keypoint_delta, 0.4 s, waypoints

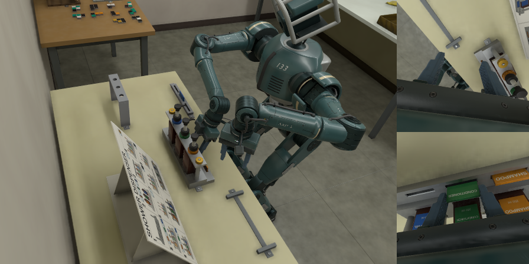R 81 944 899, -32 94 -13, 39 0 -92, 55. L 184 764 677, 0 100 0, -92 0 40, 63. Base. Camera 995, 6 69 72, 100 -9 0

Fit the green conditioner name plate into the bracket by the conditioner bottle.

R501509500502501496497501506 L500500500 B500500500
